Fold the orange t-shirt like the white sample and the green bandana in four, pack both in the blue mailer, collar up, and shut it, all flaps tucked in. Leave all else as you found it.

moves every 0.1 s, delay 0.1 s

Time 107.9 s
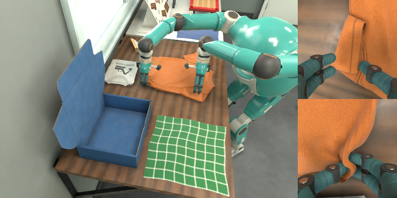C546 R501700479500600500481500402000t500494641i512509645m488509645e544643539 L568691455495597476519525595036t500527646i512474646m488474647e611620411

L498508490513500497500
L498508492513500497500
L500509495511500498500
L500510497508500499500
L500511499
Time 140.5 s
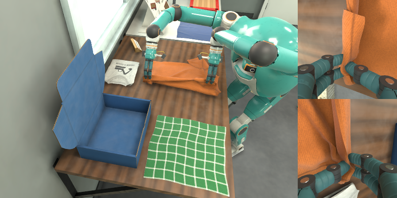C546 R505690481489584447483446417000t500495641i512509645m488510646e545646576 L584686466491591459518542589000t500505641i512490645m488491645e609613421

R500504506492500501500 L501506511493500501500
R500504506492500501500 L501506512493500502500
R500504506492500502500 L502507512493500502500
R500504506492500502500 L502508511494500501500
R500503506492500501500 L501508511494500501500
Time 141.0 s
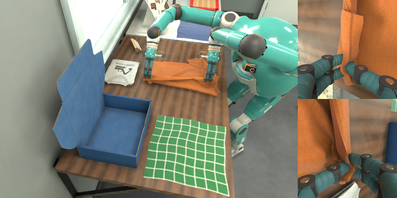C546 R504692484487576436485435426000t500495641i512509645m488510646e547649585 L585689472489585448517553583000t500504641i512490645m488491645e604613434

R500504506492500501500m500476487 L501508511493500502500
R500504506492500502500 L502509510493500502500
R501502505493500502500 L502508509495500501500
R500501504495501501500 L501506507496500501500
R500501502496500500500 L501505505497500501500
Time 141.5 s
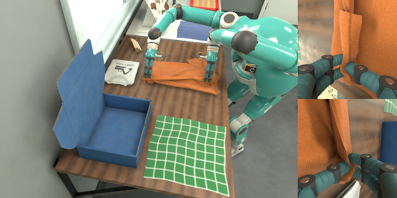C546 R504694486485566427487425435000t500496641i512509645m488510646e551652593 L585693477487578439516563576000t500504641i512490645m488491645e601616447

R500501501497500500500 L501503503498500500500
R500500501 L501501502499500500500
L501501501
hold
hold
Rt500520487i500479489m500478488 Lt500479487i500521489m500520489
